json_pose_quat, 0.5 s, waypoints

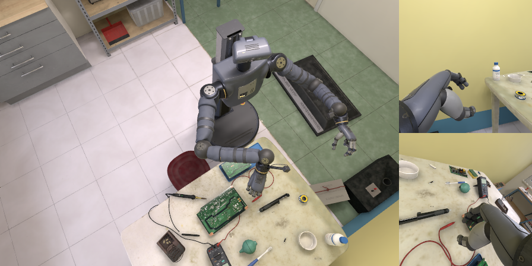R 629 -261 884, 5 5 -100, 65 -76 0, 31, tips 15 24 125, 21 70 126, 4 70 125, -13 71 122, -27 73 109. L 679 223 892, 49 -55 -67, -85 -17 -49, 51, tips 15 -14 124, 23 -80 125, 7 -80 125, -10 -40 66, -22 -39 60. Base. Camera 684 -582 2137, -35 15 -93, 48 87 -4
{"right": {"position": [0.629, -0.261, 0.884], "rotation": [0.013, -0.937, -0.346, -0.034], "gripper": 0.031, "thumb": [0.015, 0.024, 0.125], "index": [0.021, 0.070, 0.126], "middle": [0.004, 0.070, 0.125], "ring": [-0.013, 0.071, 0.122], "little": [-0.027, 0.073, 0.109]}, "left": {"position": [0.679, 0.223, 0.892], "rotation": [0.024, 0.647, -0.645, 0.405], "gripper": 0.051, "thumb": [0.015, -0.014, 0.124], "index": [0.023, -0.080, 0.125], "middle": [0.007, -0.080, 0.125], "ring": [-0.010, -0.040, 0.066], "little": [-0.022, -0.039, 0.060]}, "base": [0.000, 0.000, 0.000]}

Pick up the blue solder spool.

{"right": {"position": [0.629, -0.261, 0.885], "rotation": [0.013, -0.936, -0.350, -0.035], "thumb": [0.015, 0.024, 0.124], "index": [0.021, 0.070, 0.125], "little": [-0.027, 0.072, 0.109]}, "left": {"position": [0.678, 0.224, 0.893], "rotation": [0.024, 0.647, -0.645, 0.406], "gripper": 0.052, "little": [-0.021, -0.039, 0.059]}, "base": [0.000, 0.000, -0.269]}
